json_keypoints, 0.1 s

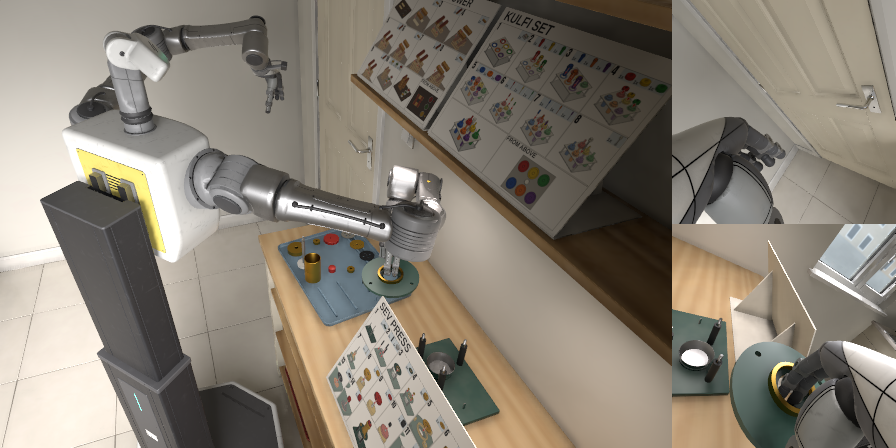R 376 -509 235, 0 0 -100, -98 -20 0, 54, tips 13 15 134, 25 85 135, 7 85 136, -11 46 60. L 662 82 488, 0 0 -100, -94 -35 0, 104, tips 9 10 133, 25 -112 135, 6 -113 135, -11 -113 131. Base. Camera -555 -843 1083, 70 40 -59, 49 -87 1
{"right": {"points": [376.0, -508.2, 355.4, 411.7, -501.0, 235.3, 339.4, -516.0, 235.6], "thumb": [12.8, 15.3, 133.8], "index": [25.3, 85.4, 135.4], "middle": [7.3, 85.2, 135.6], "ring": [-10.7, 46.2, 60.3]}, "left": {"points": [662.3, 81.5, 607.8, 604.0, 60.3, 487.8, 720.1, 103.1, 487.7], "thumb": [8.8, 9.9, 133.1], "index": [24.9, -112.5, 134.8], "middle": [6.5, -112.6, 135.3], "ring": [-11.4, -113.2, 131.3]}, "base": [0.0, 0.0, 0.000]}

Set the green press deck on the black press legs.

{"right": {"points": [359.3, -539.3, 361.1, 386.3, -528.6, 241.0, 331.4, -550.6, 241.3], "thumb": [11.8, 47.4, 126.8], "index": [24.0, 68.9, 133.1], "middle": [6.0, 68.6, 131.1], "ring": [-10.6, 45.5, 60.9]}, "left": {"points": [661.7, 82.0, 608.2, 603.5, 60.8, 488.3, 719.6, 103.5, 488.1]}}
